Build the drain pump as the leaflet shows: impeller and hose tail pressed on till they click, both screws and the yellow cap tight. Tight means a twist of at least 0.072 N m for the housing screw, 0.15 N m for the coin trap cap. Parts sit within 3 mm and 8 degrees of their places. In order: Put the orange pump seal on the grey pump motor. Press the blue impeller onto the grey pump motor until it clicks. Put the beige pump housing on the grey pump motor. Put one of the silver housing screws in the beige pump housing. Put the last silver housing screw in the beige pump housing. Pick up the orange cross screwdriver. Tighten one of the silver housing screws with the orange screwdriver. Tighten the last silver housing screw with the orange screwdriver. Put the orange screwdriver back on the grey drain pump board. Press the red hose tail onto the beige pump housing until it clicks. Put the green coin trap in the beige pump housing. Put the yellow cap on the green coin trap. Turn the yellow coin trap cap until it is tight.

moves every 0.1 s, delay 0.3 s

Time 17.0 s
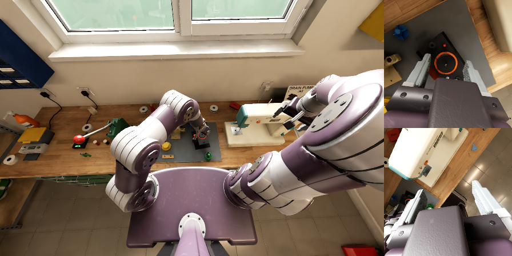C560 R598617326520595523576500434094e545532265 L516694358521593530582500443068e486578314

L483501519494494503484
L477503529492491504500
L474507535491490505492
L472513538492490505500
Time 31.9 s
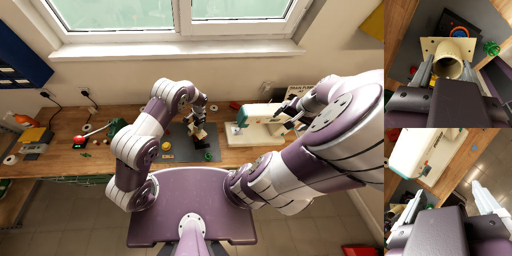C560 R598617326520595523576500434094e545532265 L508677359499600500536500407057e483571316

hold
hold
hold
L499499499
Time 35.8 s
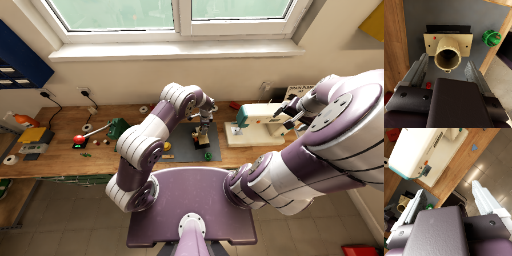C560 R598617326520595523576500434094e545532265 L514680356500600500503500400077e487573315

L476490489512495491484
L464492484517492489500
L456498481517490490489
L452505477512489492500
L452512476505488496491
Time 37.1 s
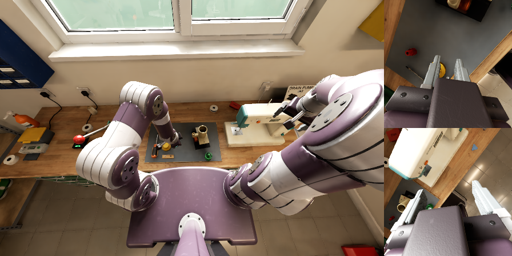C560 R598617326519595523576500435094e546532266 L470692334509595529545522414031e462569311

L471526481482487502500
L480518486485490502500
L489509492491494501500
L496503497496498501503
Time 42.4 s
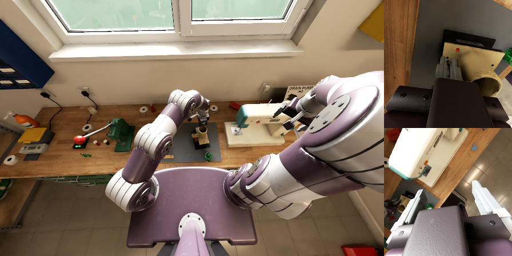C560 R598617326520595523576500434094e545532265 L512697370500600500520500402008e488590327

L498503499
L498505500
L499505500
L499505500
L499505499
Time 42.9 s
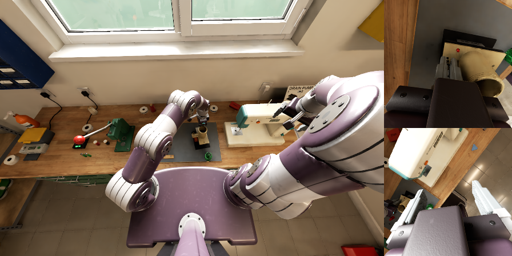C560 R598617326520595523576500434094e545532265 L512699370500600500520500402008e488592328

L499505499
L499504499
L499504499
L499505499
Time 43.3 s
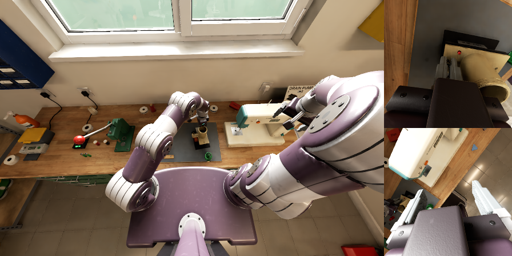C560 R598617326520595523576500434094e545532265 L512701370500600500520500402008e488594328

L499504499
hold
hold
hold
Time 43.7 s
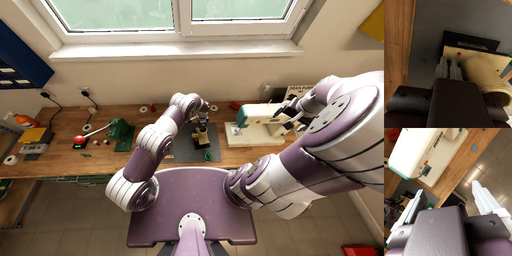C560 R598617326520595523576500434094e545532265 L512703370500600500520500402008e488595328

L499501500500500500514
L499501500500500500506
hold
hold
L499496498
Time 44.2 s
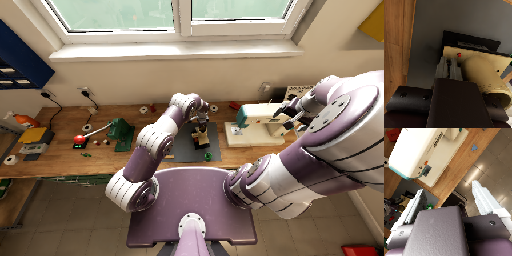C560 R598617326520595523576500434094e545532266 L512703370500600500520500402022e488596329

L499488498
L499482499
L499481499
L499486499
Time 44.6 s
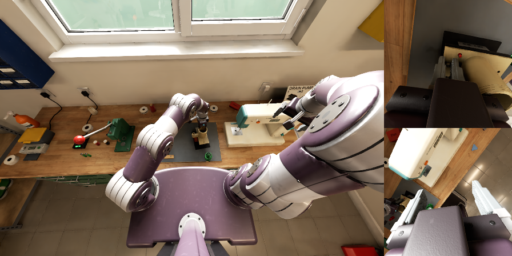C560 R598617326520595523576500434094e545532265 L512703370500600500520500402014e488594328

L499491499
L499497499
hold
hold
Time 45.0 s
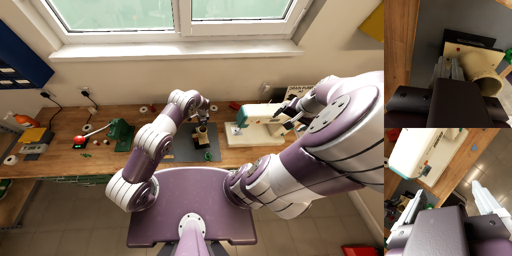C560 R598617326520595523576500434094e545532265 L512696370500600500520500402014e487590327

L499485500506499497504
L499469501512498493500
L494455497517497490500
L486452489518495489500
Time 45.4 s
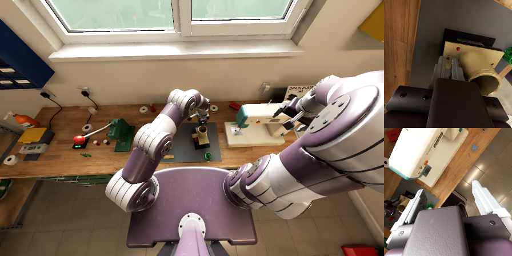C560 R598617326520595523576500434094e545532265 L512696370500600500520500402015e487587326

L473462477513493492500
L464479467507492495504
L462494465502493498500
R499499500e500501500 L464503468500493499500e483490485
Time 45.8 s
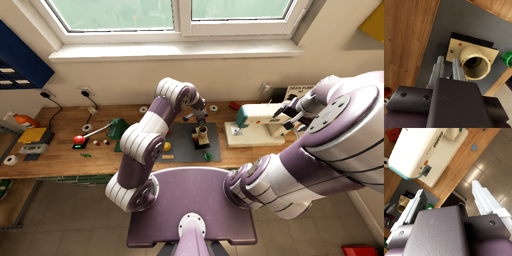C560 R598617326519595523576500434094e545532265 L509678368513596525527520406018e479565316

Re499500499 L465509469499493500500e480502478
Re500499500 L465514469499493500500e476512470
Re500498500 L464517468499492500504e475519465
Re500499501 L462523466499491500500e475524464
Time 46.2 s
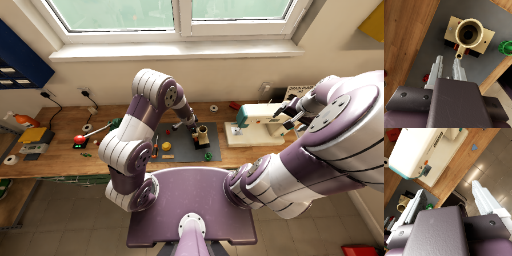C560 R598617326519595523576500434094e546532265 L494675354514594530538523410022e471559307

Re500499500 L461529465497490501500e477528467
Re500499499 L462535465493489502500e484527484
L464539467489489503500e491522506
L467542469485490504500e497522527
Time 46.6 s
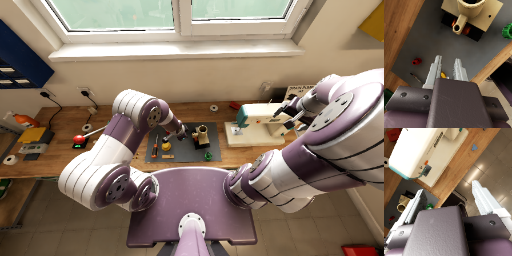C560 R598617326519595523576500434094e546531266 L480684341512594531548522415026e462568293

Re500500500 L471540473482490505500e500521543
Re500500500 L477533478483492504500e500519546
L483525483487494503500e499517537
Re500501500 L490512491493497502500e499510521
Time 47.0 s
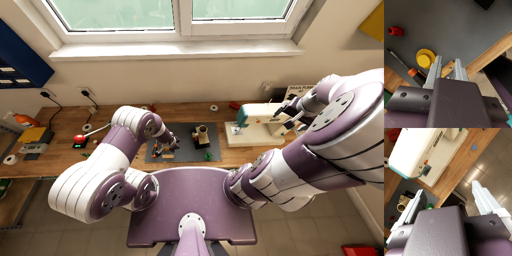C559 R598617326520595523576500435094e546531266 L467700328504599516560510421026e460578303

L496504496e500504508
hold
hold
L500499499
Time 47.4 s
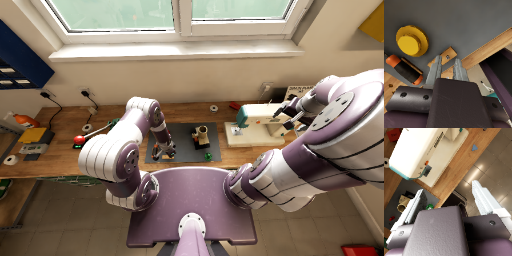C560 R598617326520595523576500434094e546532265 L461709321500600500566500424026e460582312

hold
L499504500
L499514500
L499519500
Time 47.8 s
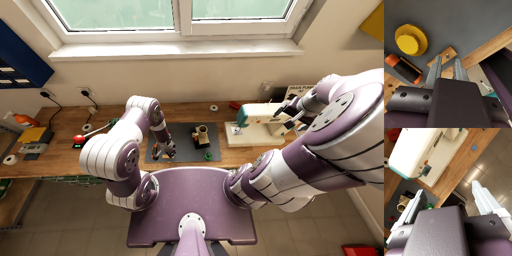C560 R598616326520595523576500434094e546531266 L461708321500600500565500424026e459582312

L500516499
L500510499
hold
hold
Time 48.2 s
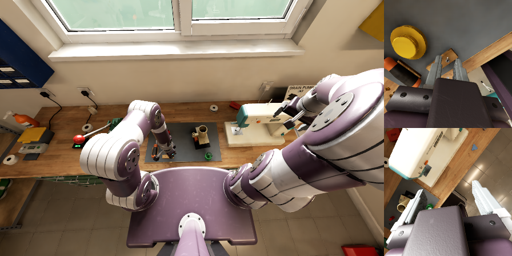C560 R598616326520595523576500434094e546531265 L461714322500600500566500424026e459588311

hold
L499500500
hold
hold
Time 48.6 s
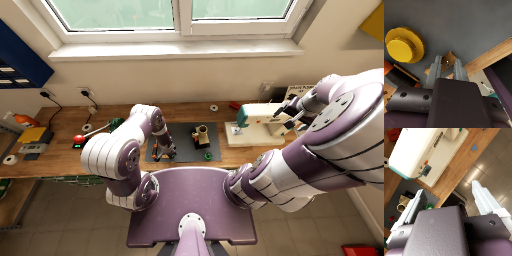C560 R598616326520595523576500434094e546531266 L461716322500600500566500424026e459590311

L499500500500500500474
hold
hold
hold
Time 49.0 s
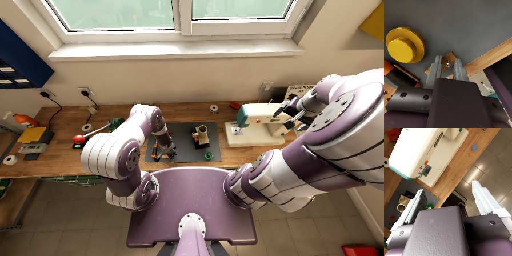C560 R598616326520595523576500434094e546531265 L461716322499600500566500424018e459590311

L500498499
L500493499
L501486500
Re500500500 L507479502500503500500e506479505
